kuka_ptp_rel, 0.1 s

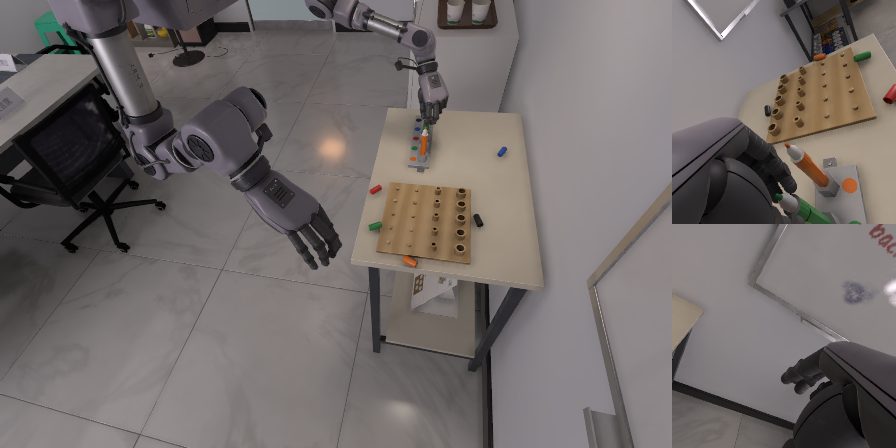R joints -11 4 136 2 -88 3, 379 -280 357, 0 0 -100, 100 0 0, 96, tips 15 -12 123, 26 105 124, 5 106 125, -16 106 122, -40 102 103. L joints -11 36 87 69 -55 -61, 357 425 136, -2 0 -100, -70 71 2, 20, tips 15 -30 125, 22 -64 125, 5 -64 125, -11 -40 65, -27 -38 59. Torso joints 668. Base. Camera 658 -564 849, -38 51 -77, 87 49 -10

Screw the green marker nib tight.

R: PTP_REL {A1 0.00, A2 -0.14, A3 -0.01, A4 -0.08, A5 0.00, A6 -0.09}
L: PTP_REL {A1 -2.08, A2 -2.28, A3 1.97, A4 -10.49, A5 4.17, A6 14.99}
